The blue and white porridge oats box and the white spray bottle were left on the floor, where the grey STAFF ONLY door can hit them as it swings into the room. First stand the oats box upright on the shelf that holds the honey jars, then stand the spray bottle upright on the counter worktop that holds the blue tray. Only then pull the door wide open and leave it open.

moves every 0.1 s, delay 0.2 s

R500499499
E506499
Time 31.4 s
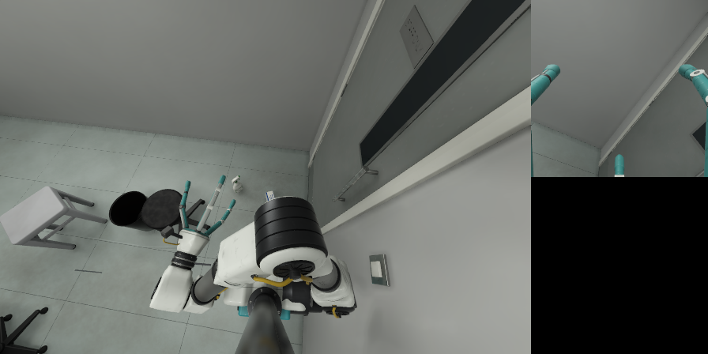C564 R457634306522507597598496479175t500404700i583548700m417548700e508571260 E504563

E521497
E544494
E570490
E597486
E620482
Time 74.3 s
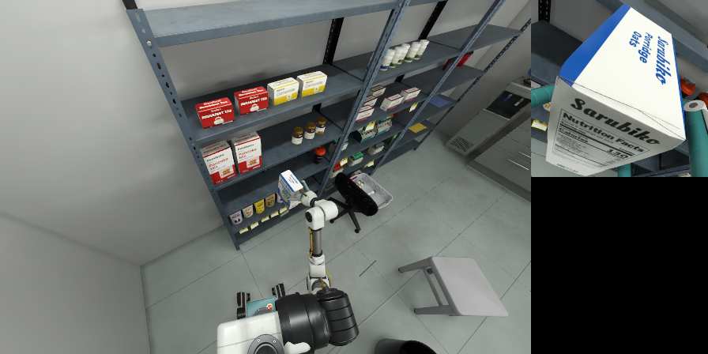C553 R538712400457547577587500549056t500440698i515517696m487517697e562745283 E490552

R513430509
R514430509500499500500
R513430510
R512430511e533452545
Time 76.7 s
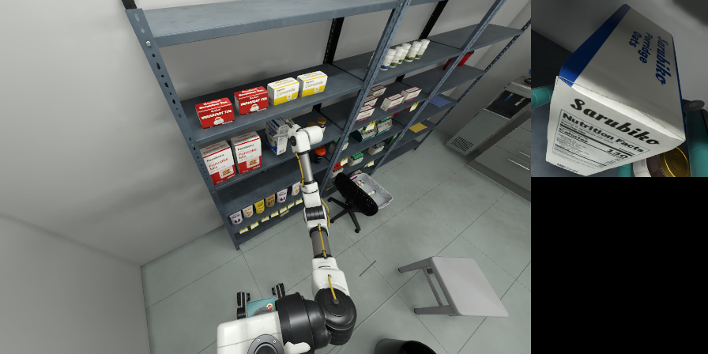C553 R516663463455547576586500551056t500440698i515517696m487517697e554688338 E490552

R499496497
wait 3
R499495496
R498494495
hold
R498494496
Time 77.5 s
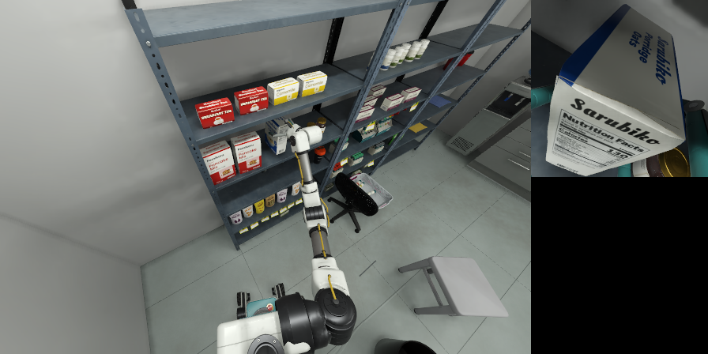C553 R516663463455547576586500551056t500440698i515517696m487517697e554688338 E490552

hold
hold
hold
hold
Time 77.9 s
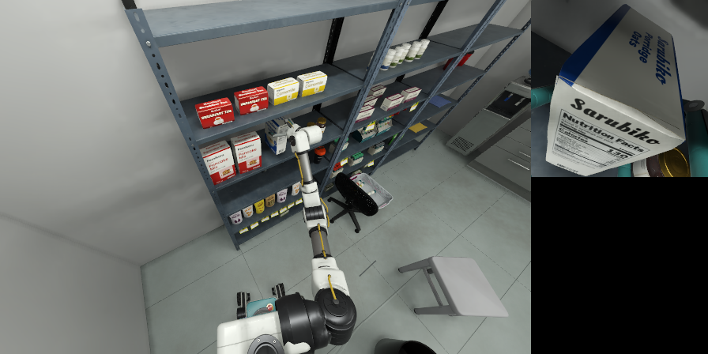C553 R516662463455547576586500551056t500440698i515517696m487517697e554688338 E490552

R499498497
R499501497
R499503497
R499504497
R499504497
R499505497
R499505497
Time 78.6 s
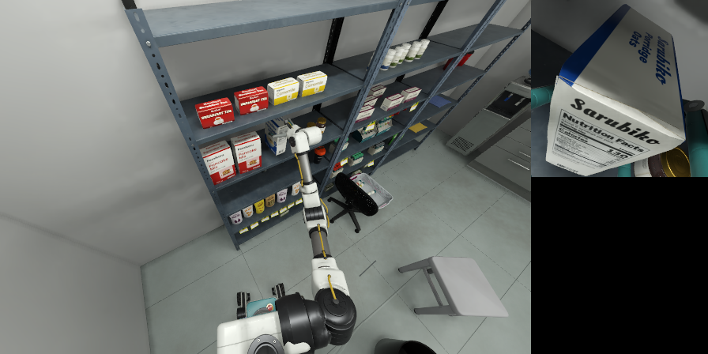C553 R516664463455547576586500551056t500440698i515517696m487517697e554689338 E490552

R499505497
R499504497
R499503497
R500504497
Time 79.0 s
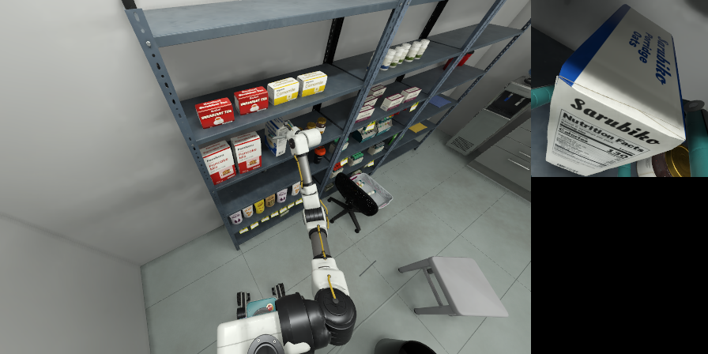C553 R516667463455547576586500551056t500440698i515517696m487517697e554692337 E490552

R500504497
R500506497
R499506497t499550491m506464491
R499496498500500500500
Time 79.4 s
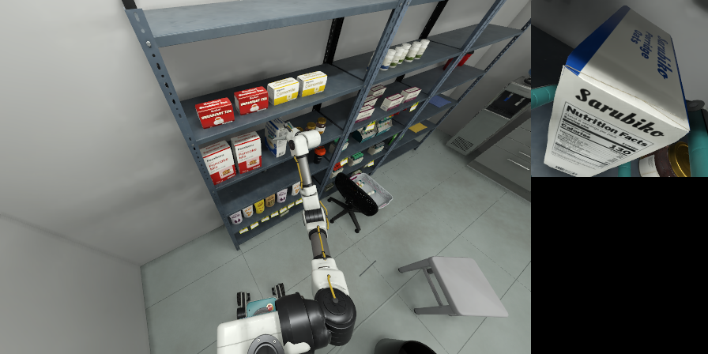C553 R516668463455547576586500551056t500440698i516517696m488517696e554693337 E490552

hold
R499496498
hold
hold
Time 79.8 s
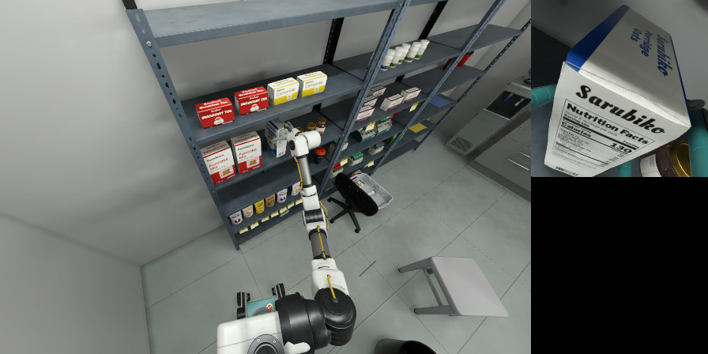C553 R516668463455547576586501550056t500440698i517516697m488517696e554693337 E490552

hold
R499498498501500499500t499534496i497482497m505478495
Rt500508500i500495500m501494500
Rt500499500i501500500m500501500
Rt500499500i502500500m499501500
Rt500499500i503500500m498500500
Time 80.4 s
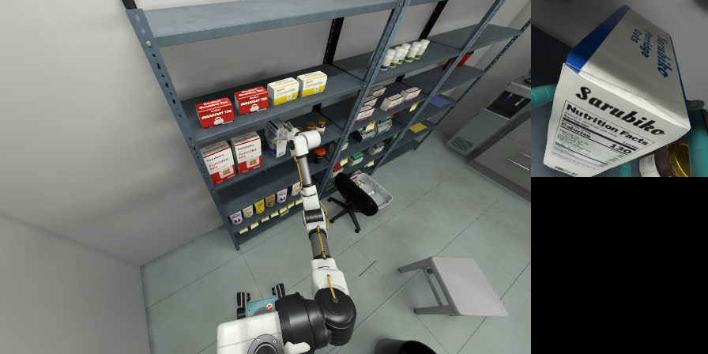C553 R516668463456547576586500550058t500438698i516517697m488517697e554693337 E490552

Rt500499500i504500500m498500500
Rt500495501i512503501m489502501
Rt500490501i527508502m473508502
Rt500487501i541515501m459515501
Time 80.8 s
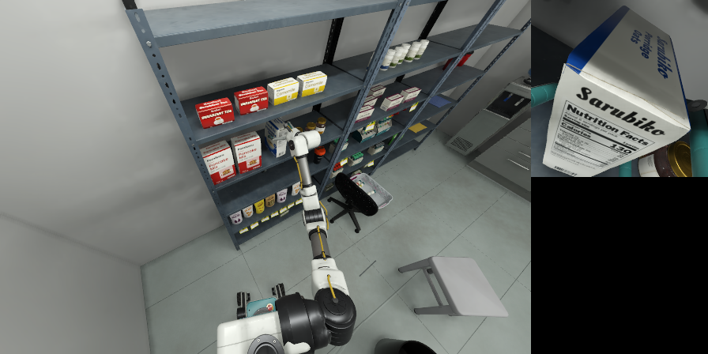C553 R516668464456547577586500550067t500435698i521519697m484520697e554693337 E490552

Rt500492501i526511501m468511501
Rt500498500i511505500m484505500
Rt500503500i498499500m498500500
Rt500505500m501499500
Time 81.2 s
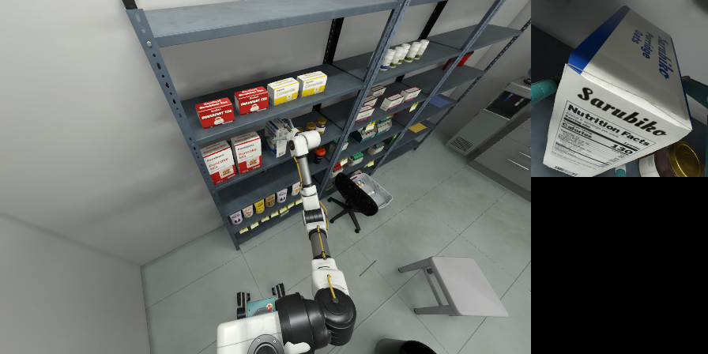C553 R516668464456547576586500550124t500423699i556532699m445532699e554693337 E490552

Rt500505500
Rt500505500
Rt500504500
Rt500504500
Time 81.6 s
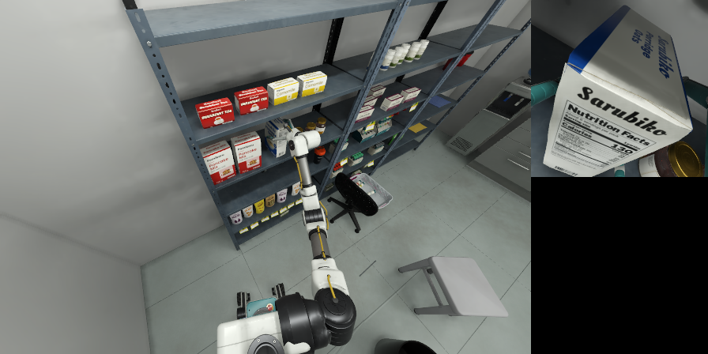C553 R516668464456547576586500550118t500429699i554531699m446531699e554693337 E490552

Rt500504500
Rt500505500
Rt500505500
R500498496
R504498489
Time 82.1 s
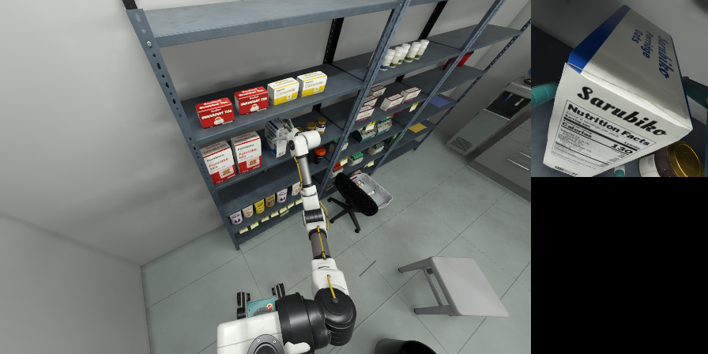C553 R516668464456547576586500550114t500435699i554531699m446531699e554693337 E490552

R509498480
R516498469
R522498459
R527499449
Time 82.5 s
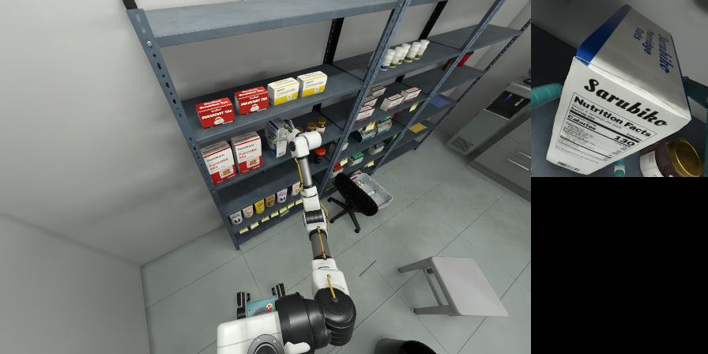C553 R518668460456547577586500550112t500437699i554531699m446531699e557696336 E490552

R531498443
R533499439
R534499437
R533501437
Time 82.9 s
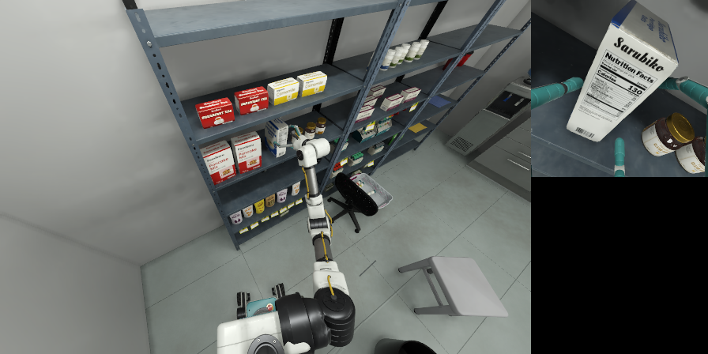C553 R527668446456546577587500550112t500438699i554531699m446531699e564706330 E490552

R532504437499498499500
R529512438499497499500e529527468
R525523441499495499500
R519536446499492499500
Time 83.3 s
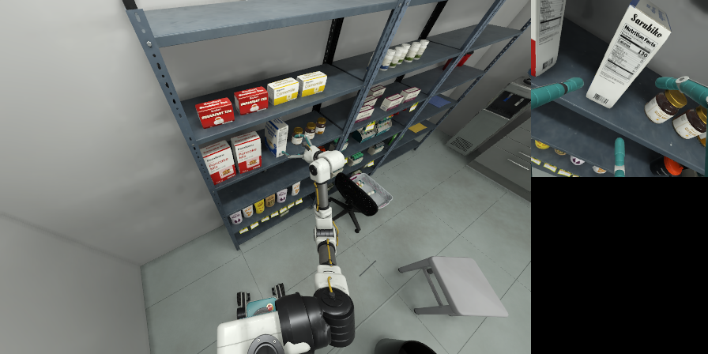C553 R538669427456546577586500550112t500438699i554531699m446531699e572715321 E490552

R512546453499490499500
R506554460499489499500
R501559465499488499500
R499561468499488499500
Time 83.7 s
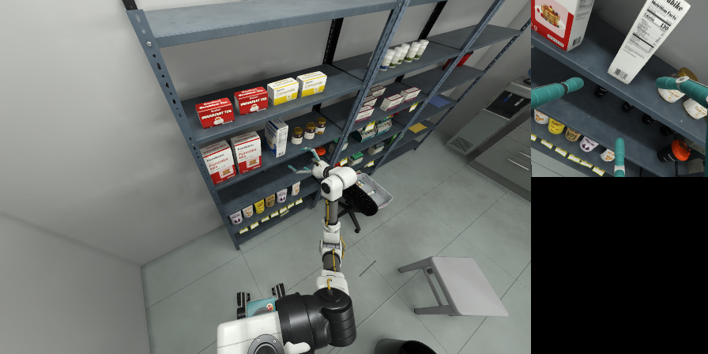C553 R543679412451547574583499556112t500438699i554531699m446531699e577723311 E490552

R498562470499488499500
R498562470499488499500
R498563470499488499500e498525451
R498563470499488499500e497522453
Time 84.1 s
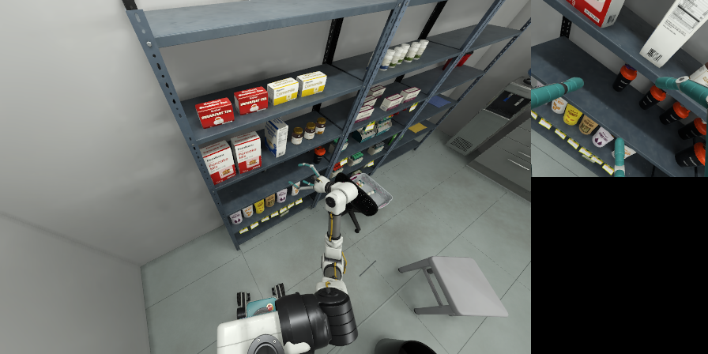C553 R543698402443548567575499566112t500438699i554531699m446531699e578735295 E490552

R498563471499488499500e497519454
R498563471500488499500e498516456
R498563471500488500500e499513458
R499563470500488499500e500510461
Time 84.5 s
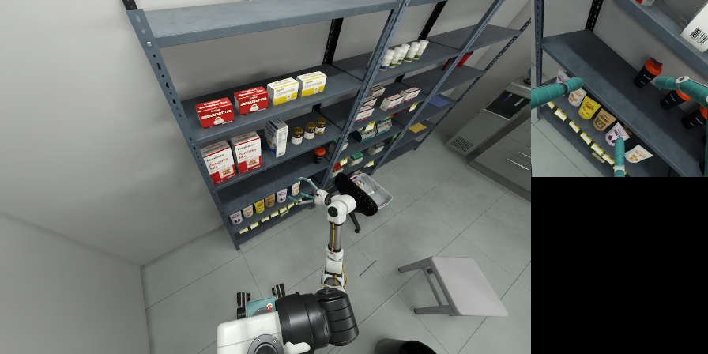C553 R542721391434549557565499576112t500438699i554531699m446531699e577744277 E490552

R498563470499488499500e500508464
R498563470499488499500e501506467
R498563471499488499500e501504471
R498563471499488499500
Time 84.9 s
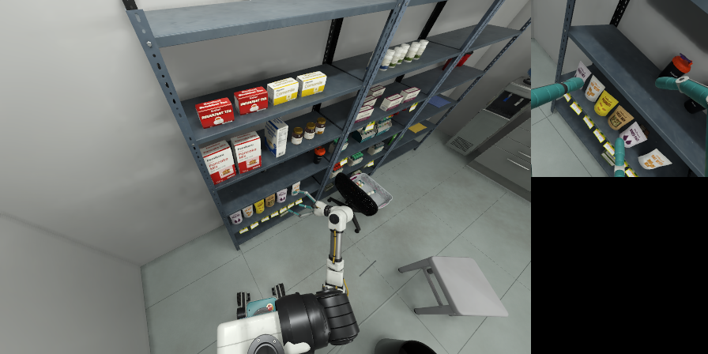C553 R541741382428550548554498584112t500438699i554531699m446531699e577747265 E490552

R498563471500488499500
R497563470500488499500
R497563470500488499500
R497563471499488499500
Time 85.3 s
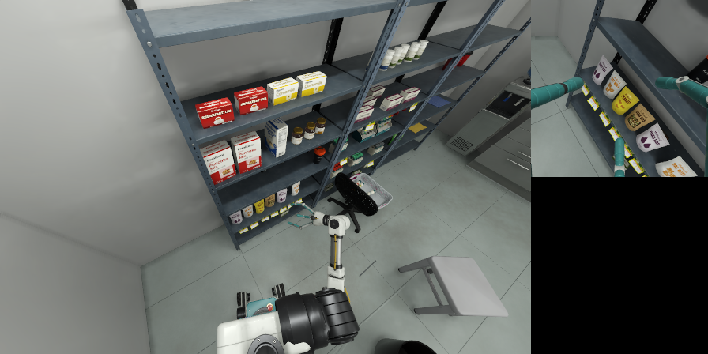C553 R541761372422550538543498590112t500438699i554531699m446531699e577748256 E490552

R498563471499488499500e502500493
R498563471499488499500e501500496
R498563471499488499500
R497563471500488498500
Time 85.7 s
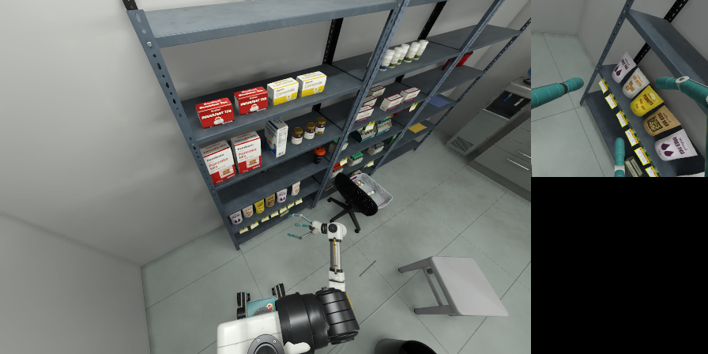C553 R540779364419551529532498595112t500438699i554531699m446531699e578748253 E490552

R497561472500488498500
R497555474500489498500
R498548477499491499500
R499539481499493499500
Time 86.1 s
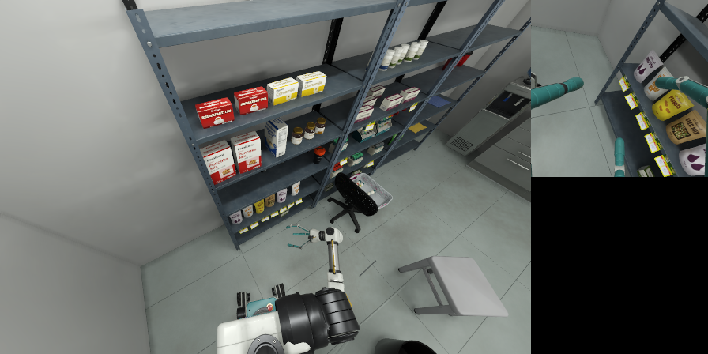C553 R539802354416552516518498598112t500438699i554531699m446531699e578747253 E490552

R499530485500494499500
R499518491
hold
hold
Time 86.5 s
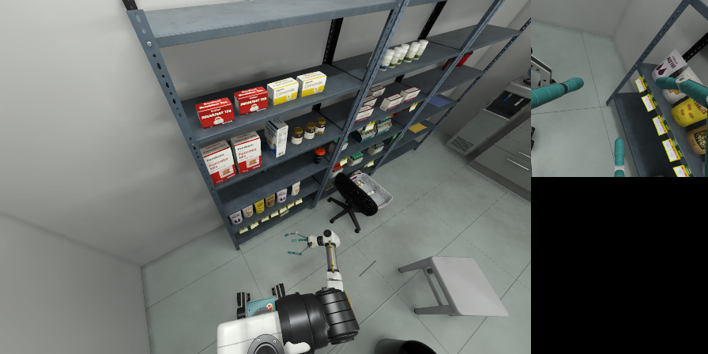C553 R539814347415552509510499599112t500438699i554531699m446531699e578747255 E490552

hold
hold
hold
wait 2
R500500500
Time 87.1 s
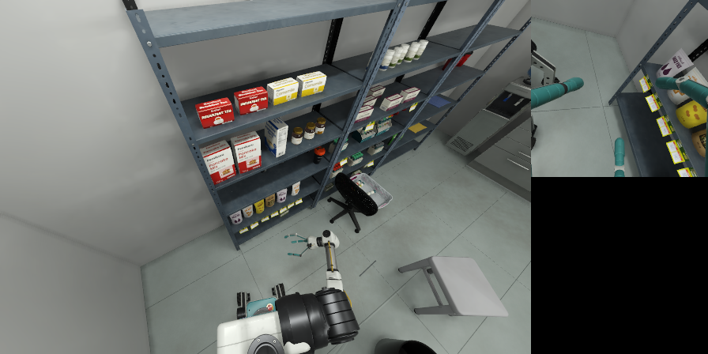C553 R539816347415553508509499600112t500438699i554531699m446531699e578747256 E490552

hold
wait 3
B498500498
B493499491
B485497482
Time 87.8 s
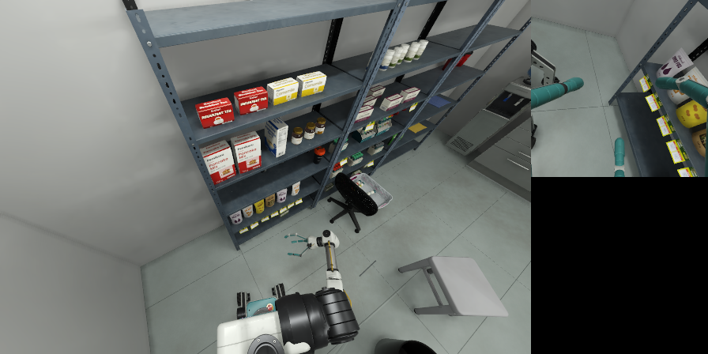C553 R539816347415552508509499600112t500438699i554531699m446531699e578747256 E490552

R500498498 B478496473
B471495464
B464494455
B457494448
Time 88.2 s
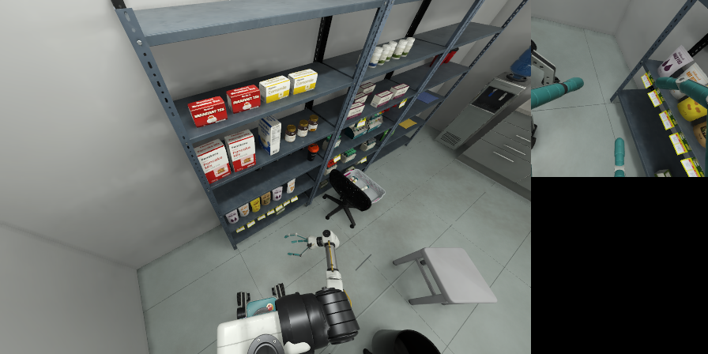C553 R539816347415553508509499600112t500438699i554531699m446531699e580747253 E490552

B452494441
B447493435
B442493430
B438493425
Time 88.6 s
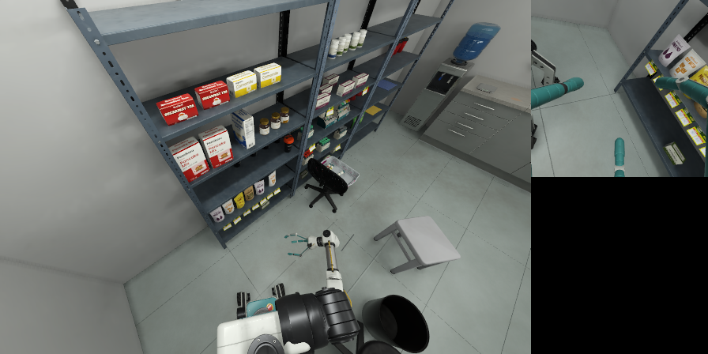C553 R539816347415552508509499600112t500438699i554531699m446531699e580747251 E490552

B436492421
B434492419
B433492418
B433493418
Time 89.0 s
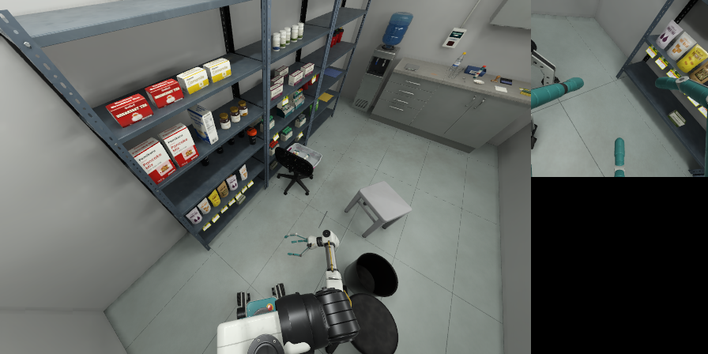C553 R538816347415552508509499600112t500438699i554531699m446531699e579747250 E490552

B434493419
B435493420
B437492423
B440492427
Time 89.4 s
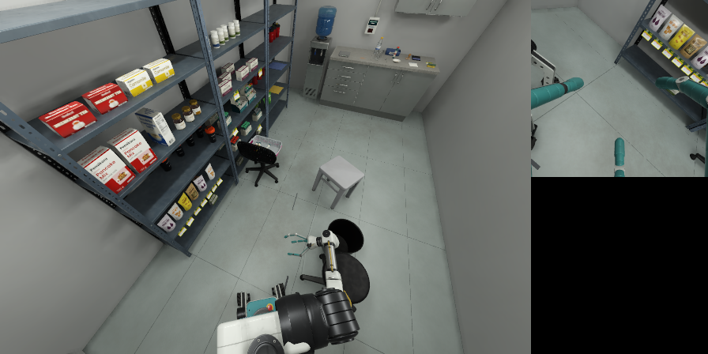C553 R537816347415552508509499600112t500438699i554531699m446531699e578747250 E490552

B445493432
B450494438
B455494444
B460494451
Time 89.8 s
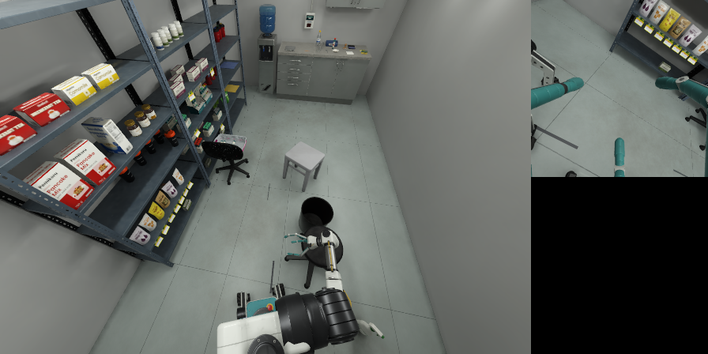C553 R537816347415552508509499600112t500438699i554531699m446531699e578747252 E490552

B467495459
B474496468
B481497477
B489498486
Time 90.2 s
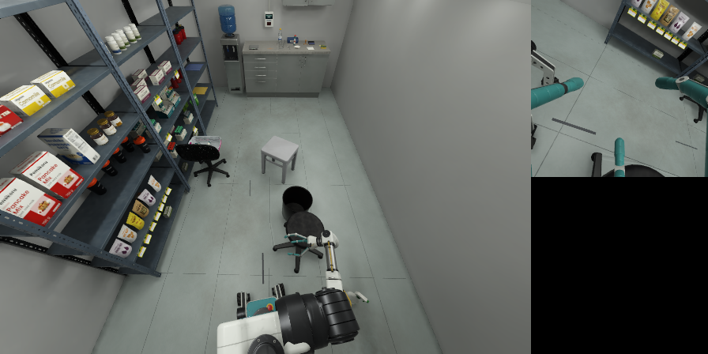C552 R538816348415552509509498600112t500438699i554531699m446531699e577747255 E490552

B496498494
B499495495
B499487490
B499478482
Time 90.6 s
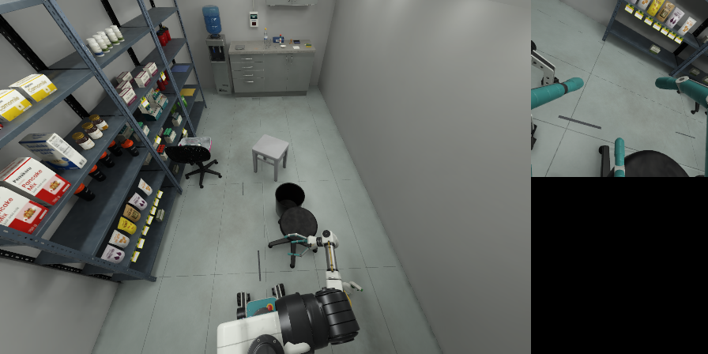C553 R539816347415553509509498600112t500438699i554531699m446531699e579747256 E490552

B498469474
B496461466
B495454460
B494449455
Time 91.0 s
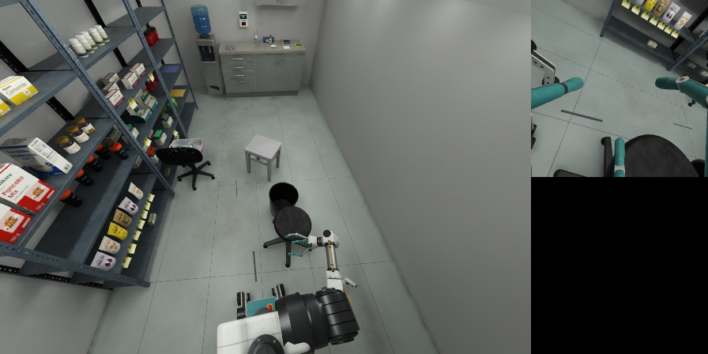C553 R542816348416553508509499600112t500438699i554531699m446531699e585747256 E490552

B493445450
B492440446
B492437443
B491434442
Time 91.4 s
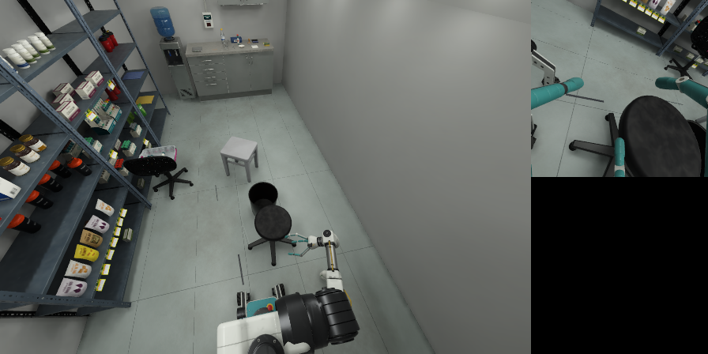C553 R541816347415553508509499600112t500438699i554531699m446531699e584747255 E490552

B491433441
B491433441
B491435442
B492438444
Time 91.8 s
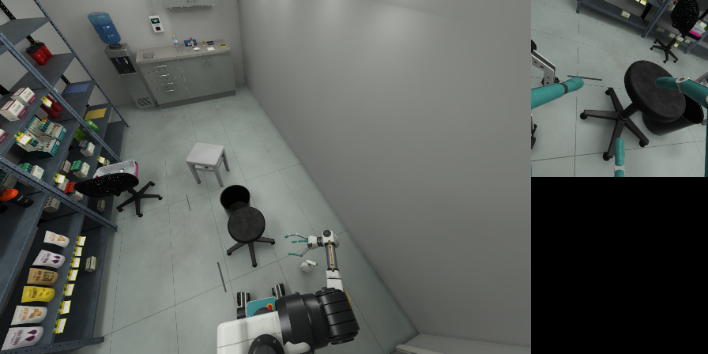C553 R540816347415552508509499600112t500438699i554531699m446531699e583747255 E490552

B492442448
B493446452
B494452457
B496459463
